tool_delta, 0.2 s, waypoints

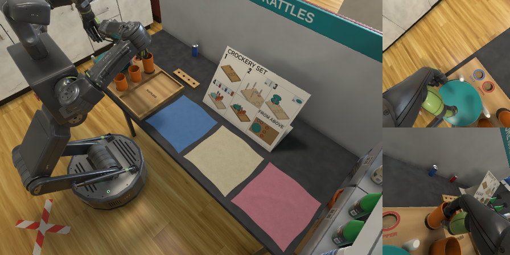R -261 835 1028, 13 99 -2, 99 -12 12, 0, tips 15 39 124, 24 55 125, 8 53 125, -10 43 56, -22 42 51. L -472 785 1135, 50 76 -41, 50 -64 -58, 67, tips 15 -6 125, 21 -88 125, 4 -88 125, -12 -88 122, -27 -90 109. Base. Camera 1753, 0 82 57, 100 0 0

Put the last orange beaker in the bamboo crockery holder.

R500500504498500500500t500516494i499495498m498488493r500500500l501499501 L500500500t500501500i500500500r500500500l499500500 B500500500
